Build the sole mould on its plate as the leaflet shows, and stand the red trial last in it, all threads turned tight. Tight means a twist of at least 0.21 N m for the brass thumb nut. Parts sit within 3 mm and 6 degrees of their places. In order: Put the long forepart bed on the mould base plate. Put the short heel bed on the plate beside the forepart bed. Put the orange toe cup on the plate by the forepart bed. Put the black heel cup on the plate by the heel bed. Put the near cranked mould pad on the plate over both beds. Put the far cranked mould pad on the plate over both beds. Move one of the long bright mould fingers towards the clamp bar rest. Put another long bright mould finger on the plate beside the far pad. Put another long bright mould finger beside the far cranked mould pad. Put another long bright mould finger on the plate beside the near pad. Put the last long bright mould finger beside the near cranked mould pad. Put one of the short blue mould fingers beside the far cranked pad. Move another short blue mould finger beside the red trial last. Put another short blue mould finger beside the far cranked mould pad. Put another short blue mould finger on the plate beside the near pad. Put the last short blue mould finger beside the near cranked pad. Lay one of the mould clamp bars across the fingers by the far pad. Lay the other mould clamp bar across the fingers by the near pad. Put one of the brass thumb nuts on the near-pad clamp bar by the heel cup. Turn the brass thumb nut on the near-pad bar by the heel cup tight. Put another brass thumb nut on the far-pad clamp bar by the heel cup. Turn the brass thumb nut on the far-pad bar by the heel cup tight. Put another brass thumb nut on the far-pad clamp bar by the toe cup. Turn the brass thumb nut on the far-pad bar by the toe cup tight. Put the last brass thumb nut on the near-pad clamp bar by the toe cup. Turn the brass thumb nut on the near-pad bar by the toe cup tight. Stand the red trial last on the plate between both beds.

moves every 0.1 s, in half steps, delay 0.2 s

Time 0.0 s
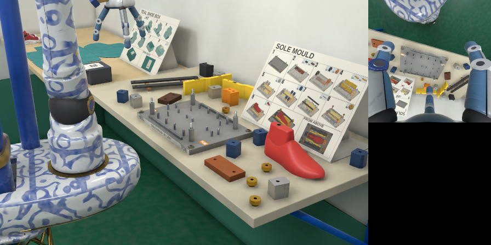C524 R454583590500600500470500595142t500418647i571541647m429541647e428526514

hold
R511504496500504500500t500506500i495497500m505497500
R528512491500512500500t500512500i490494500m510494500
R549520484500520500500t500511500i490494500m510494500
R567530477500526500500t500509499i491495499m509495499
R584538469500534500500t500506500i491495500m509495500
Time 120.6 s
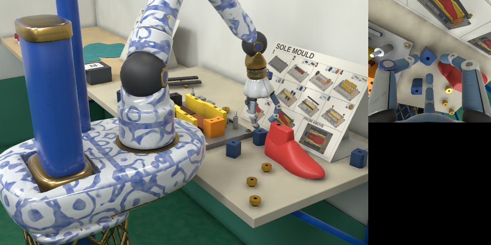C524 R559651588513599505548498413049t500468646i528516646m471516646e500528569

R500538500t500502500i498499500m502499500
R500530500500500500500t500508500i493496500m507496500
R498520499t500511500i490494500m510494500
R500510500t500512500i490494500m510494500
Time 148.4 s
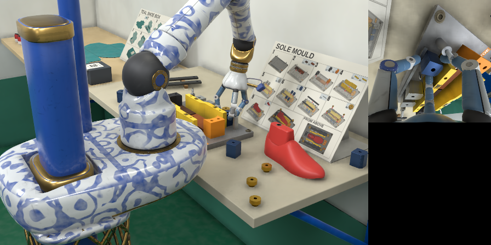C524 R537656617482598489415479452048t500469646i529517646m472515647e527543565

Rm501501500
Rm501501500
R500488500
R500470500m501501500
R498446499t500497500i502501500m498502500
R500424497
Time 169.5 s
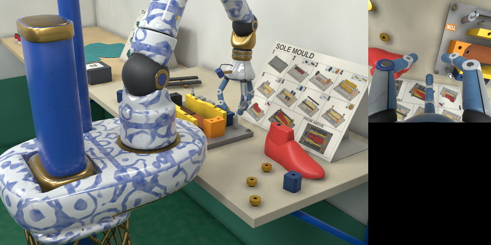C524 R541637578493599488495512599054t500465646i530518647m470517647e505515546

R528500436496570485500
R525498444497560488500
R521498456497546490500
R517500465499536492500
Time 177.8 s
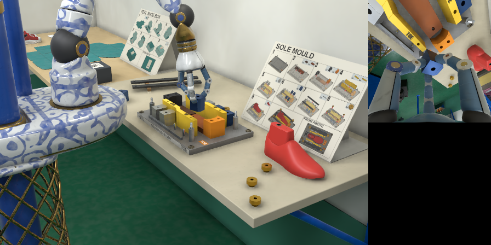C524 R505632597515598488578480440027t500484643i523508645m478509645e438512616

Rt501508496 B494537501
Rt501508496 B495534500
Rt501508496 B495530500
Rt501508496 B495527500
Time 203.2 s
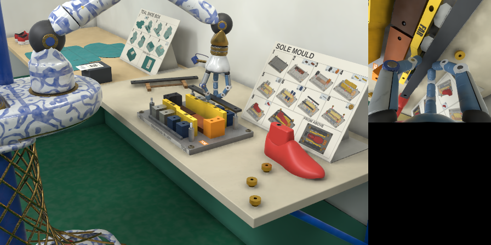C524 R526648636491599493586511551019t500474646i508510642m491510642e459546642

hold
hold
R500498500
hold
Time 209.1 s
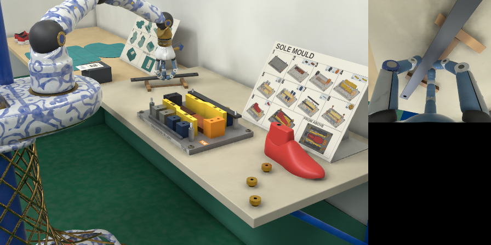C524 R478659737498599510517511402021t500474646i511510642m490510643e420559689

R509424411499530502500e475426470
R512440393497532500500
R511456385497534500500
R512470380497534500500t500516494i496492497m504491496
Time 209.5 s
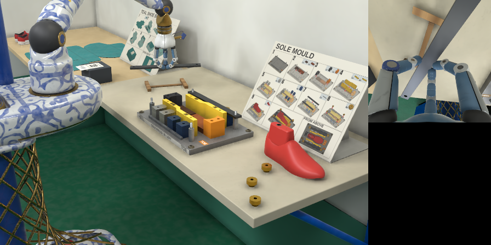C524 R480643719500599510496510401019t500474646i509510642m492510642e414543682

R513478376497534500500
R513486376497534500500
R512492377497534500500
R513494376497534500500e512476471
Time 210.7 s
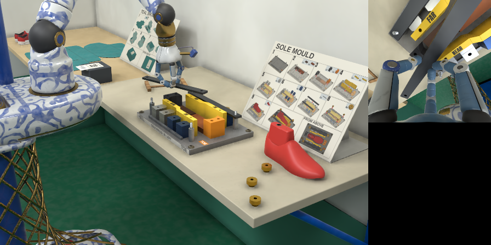C524 R488639638507599507428510432019t500474647i508510642m492510642e426524658

R509514403500526497500
R507520429500518500500
R503522454500510500500
R502512481
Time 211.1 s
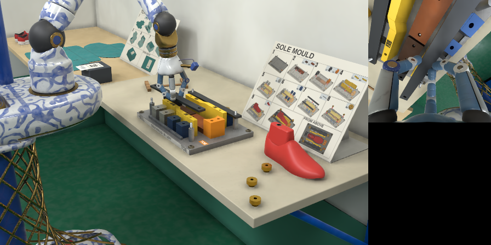C524 R490643617508599506416510447019t500474647i508510642m493510641e437527651

R499500494
hold
hold
hold
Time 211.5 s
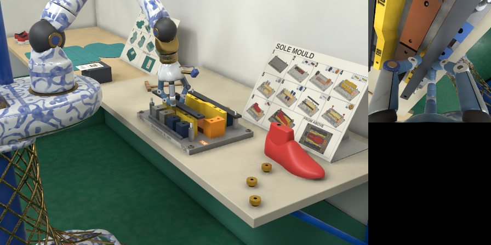C524 R490645615509599506415511448019t500474647i508510642m493510641e439528650

hold
R489498491498502499500
R478500483497502500500e494498501
R475504483499502502500
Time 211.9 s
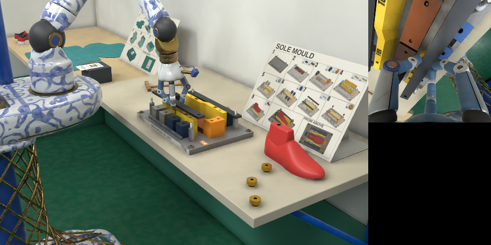C524 R489645614509599505415511448019t500474647i508510642m493510641e438527650

R480506487499502502500
R489504491
R495500496499500502500
hold
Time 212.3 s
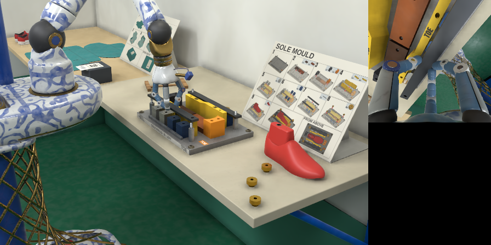C524 R485647611509600504414509449019t500474647i508510642m493510641e438527649

hold
R502496497503500500500
R505494497
R505496497502502501500
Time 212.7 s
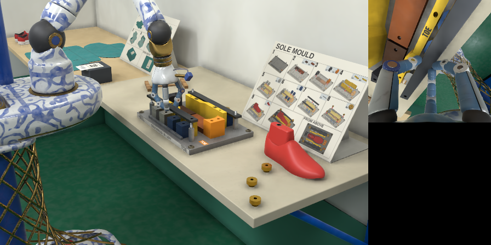C524 R485647611508600504414509449019t500474647i508510642m493510641e439527649

hold
R498500499
R498500499
R500500500
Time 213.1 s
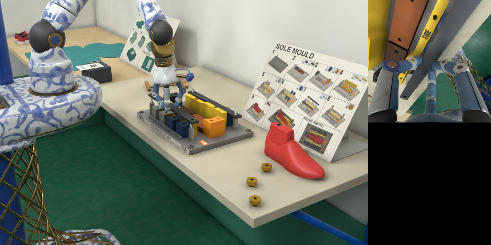C524 R486647610507600505414509450019t500474647i508510642m493510641e440528649

R502502501
R500500500
R497498498
R497498498
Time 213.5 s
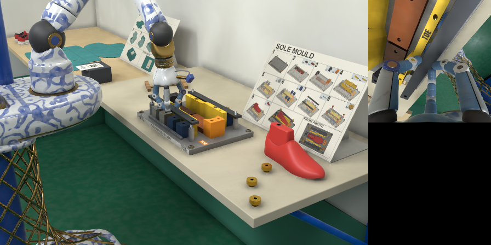C524 R486648610507600505414509450019t500474647i508510642m493510641e440529649

R500500500
hold
hold
R500500500t500512496i497495498m503495498
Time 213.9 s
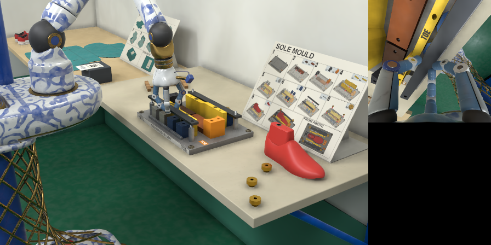C524 R486648610507600505414509450021t500472647i509511642m492511641e441529649

Rt500504498i499498499m501498499
Rt500499500i501500500m499500500
Rt500499500i501500500m499500500
Rt500498500i502501500m498501500
Ri503501500m497501500
Rt500495500i509503502m491503502
Rt500496500i514504504m484505504
Rt500498500i513503504m486503504
Rt500501500i509502503m490502503
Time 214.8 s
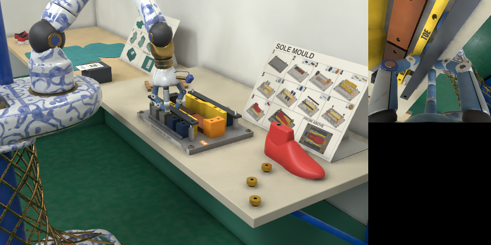C524 R486648610507600505414509450033t500468647i516513643m485514643e441529649

Rt500502500i505501502m495500502
Rm497500501
hold
Ri501500500
Ri501500500
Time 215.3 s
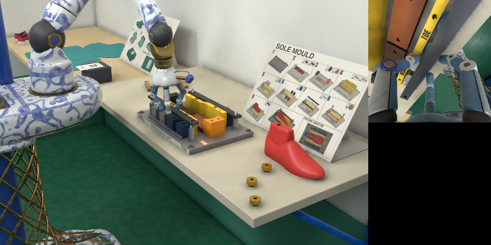C524 R486648610507600505414509450045t500469647i526515647m474515646e441529649

Rt500503500i498498500m502499500
Rt500509500i496497500m507496500
Rt500508500m509495500
Rt500501500i495497500m504498500
Ri495497500m504497500
Rt500499499i495497500
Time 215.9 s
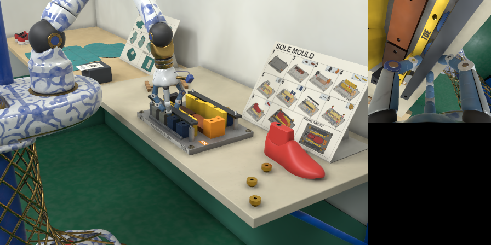C524 R486648610507600505414509450035t500474648i523513647m480513647e441529649

Rt500506498i496497498m504496498
Rt500513496i490493494m511493494
Rt500518493i484490490m517489490
Rt500518493i484489491m516489491
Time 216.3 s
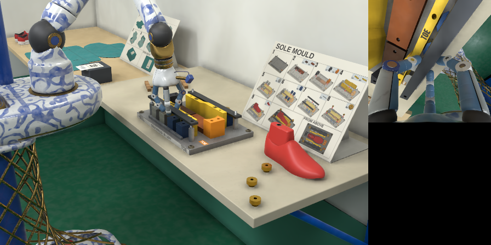C524 R486648610507600505414509450030t500474647i518512646m483512646e441529649

R500498500
Ri493490495
hold
hold
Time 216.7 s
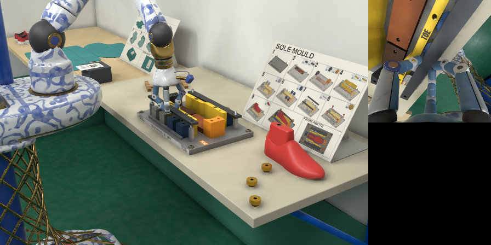C524 R486648610507600505414509450019t500474647i508511642m493511642e441529649

hold
R500496500
R499492502
R495492506502498497500
R491496508
R494498505501498498500
R498496503
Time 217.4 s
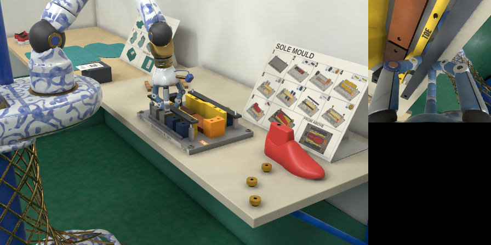C524 R485647611508599506414510450018t500474647i508511642m493511642e439527648

hold
hold
hold
R501496498502502497500
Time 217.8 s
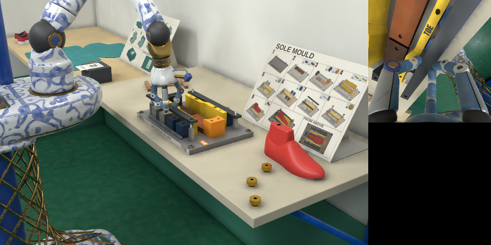C524 R485647612509599506415511449018t500474647i508511642m493511642e439527648

R500496497504502495500
hold
R500498500
R500500500
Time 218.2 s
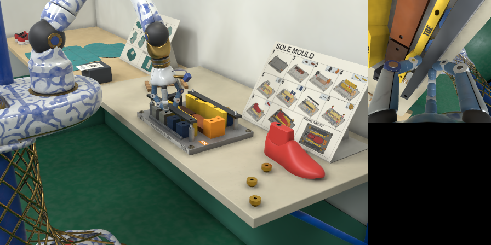C524 R485647611511599508414513450018t500474647i508511642m493511642e439526647

R500500500
R500502500
hold
R498500499
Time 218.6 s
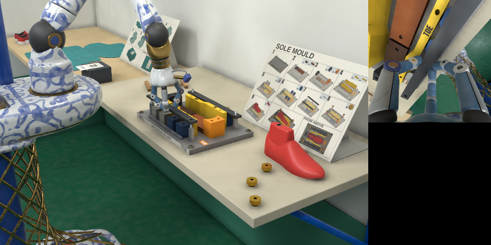C524 R485648612511599508414513450018t500474647i508511642m493511642e439526647

hold
R498498499
R500500500
hold
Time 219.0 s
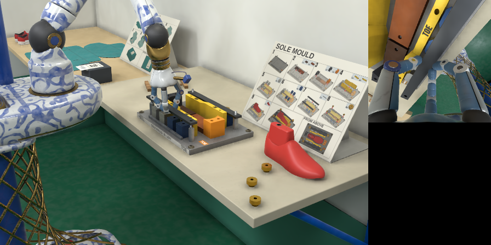C524 R485649611511599508414513450018t500474647i508511642m493511642e440527647

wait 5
R500496503
R500498503503500500500
hold
hold
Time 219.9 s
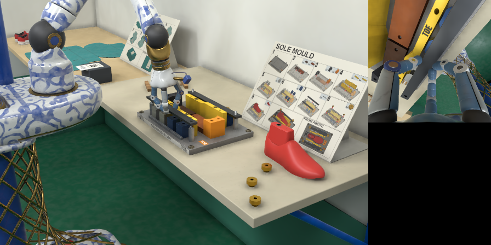C524 R485649612511599508414513450018t500475647i508511642m493511642e440527646

hold
R501498498
hold
hold
R500500500t500513495i495494497m505493497
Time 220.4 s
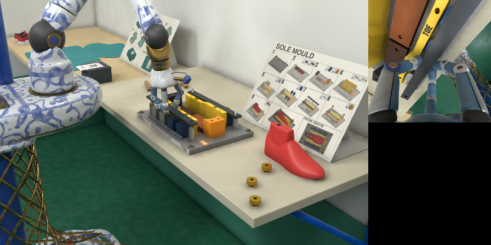C524 R485649612511599509414514450018t500475647i508511642m493511642e440527646

Rt500505499i499498499m501497499
Rt500499500i501500500m499500500
Rt500498500
Rt500497500i502500500m498500500
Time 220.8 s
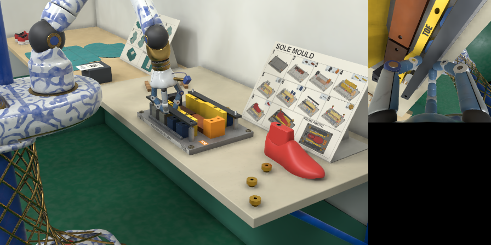C524 R485649612511599509414514450020t500475647i508512642m493512643e440527646

Rt500496500i503501500m497501500
Rt500492500i508504501m492504501
Rt500490500i512504503m487504503
Rt500494500i513503503m486503503
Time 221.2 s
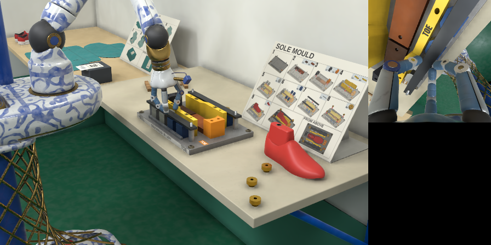C524 R485649612511599509414514450022t500474646i510512642m491512642e440527646

Rt500501500i510501503m489502503
Ri507501502m493501502
Rt500503500m496500501
hold
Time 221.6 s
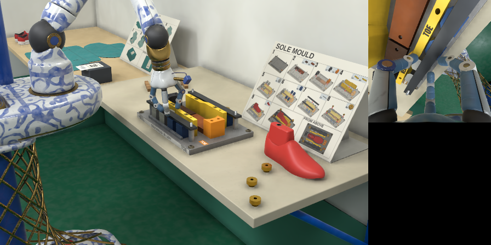C524 R485649612511599509414514450044t500467647i524515645m477515646e440527646

hold
R500482500m499500500
R500466500
R498460499
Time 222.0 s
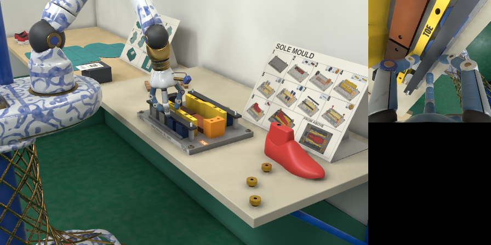C524 R485648612511599509414514450045t500469647i526516646m474515646e439526646

R500462500
R500478500
hold
R500500500
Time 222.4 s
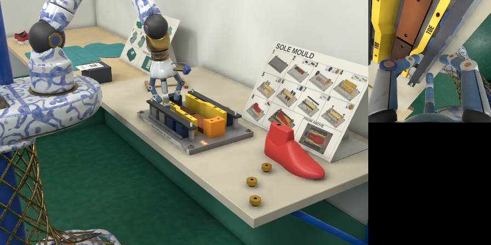C524 R485640612511599509415514450046t500469647i526516646m473515646e434522646

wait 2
B500495500
B499486500
B499477500
B499469499
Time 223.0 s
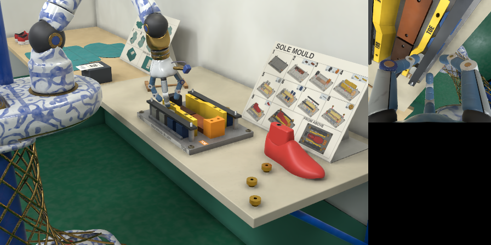C524 R485640611511599509415514450046t500469647i526516646m473515646e435522643

B498461499
B498455500
B498452500
B498450499
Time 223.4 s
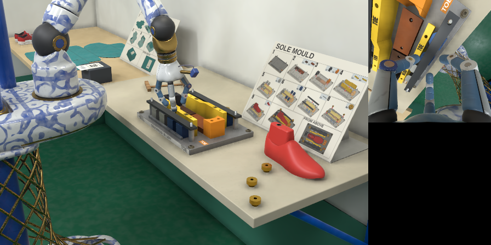C524 R493640597511599509414514450046t500469647i526516646m473515646e444522629

B498449499
B497451499
B498455500
B498462500
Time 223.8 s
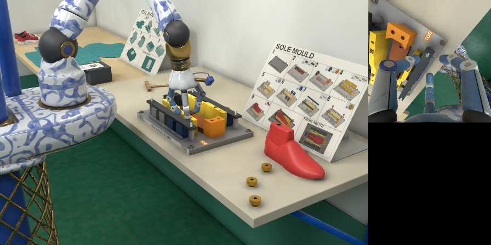C524 R504640577511599509414514450046t500469647i526516646m473515646e454522609

B498468499
B499476499
B500487500
hold
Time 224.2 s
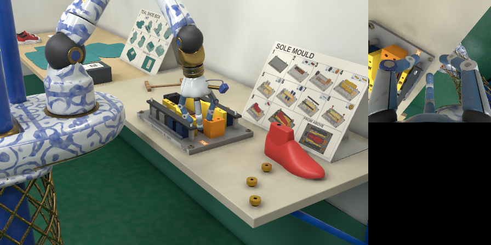C524 R511640563511599509414514451046t500469647i526516646m473515646e461522597

hold
hold
hold
hold
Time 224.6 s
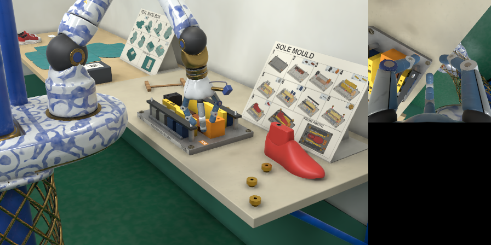C524 R512640561511599509414514450046t500469647i526516646m473515646e462522596

R509502482
R519504462499500502500t500502500i499499500m501499500
R531506440498500503500t500504499i496497499m504498499
R539508424496498505500t500502500i499499500m501499500
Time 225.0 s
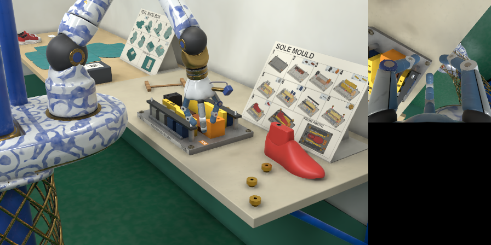C524 R513641559511599509414514451046t500469647i526516646m473515646e465524595

R547512407495498504500t500504499i495497499m505497499
R553514395495500504500t500499501i501500501m499500501
R555514393495500504500
R556516392495498504500
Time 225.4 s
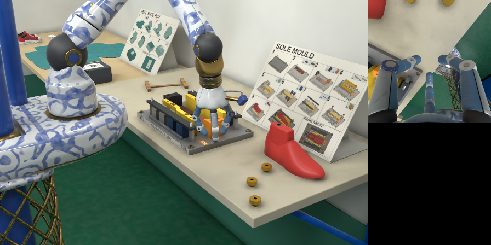C524 R522643541507600506414509449038t500473646i523514646m477513646e479533586

R556520392495498504500m499501500e560568435
R555522393495500504500e554572433
R550524402495500504500
R542528416494500501500
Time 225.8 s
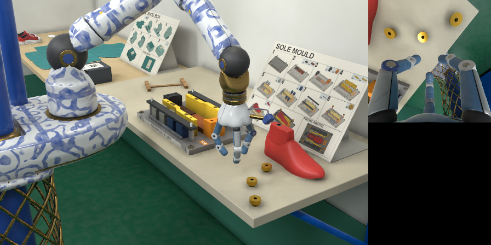C524 R534647517502600503414503448042t500471647i525514647m475514647e493548571

R530530438496500499500
R521528463
R511516483
hold
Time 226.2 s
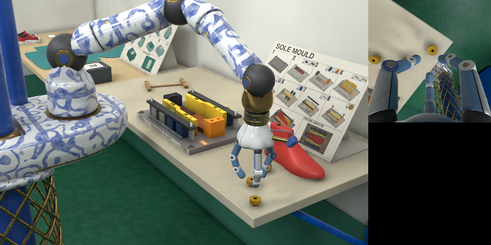C524 R542653500499600501414500448042t500471647i525514647m475514646e498560560

hold
hold
R502500501
R500502500
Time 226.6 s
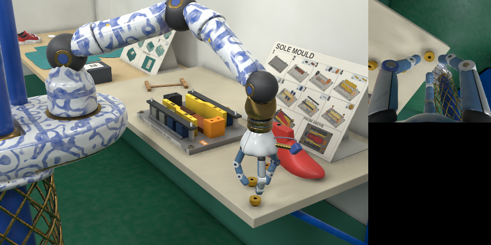C524 R543655499500600500414500448042t500471647i525514647m475514646e498560559

R499518502
R499534502499498502500
R499540502
R499540502t500504500i497499500m502499500
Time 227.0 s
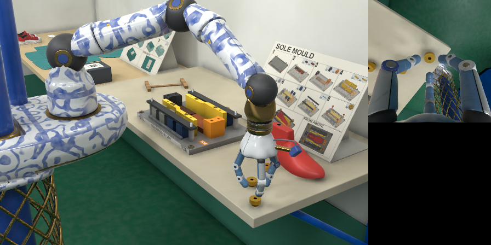C524 R543659499500600500415500448042t500471647i525514647m475514646e499562559

R498530499t500509500i492496500m507496500
R498520499t500513500i489494500m510494500
R500510500t500512500i490494500m510494500
Rt500504500i495497500m505498500
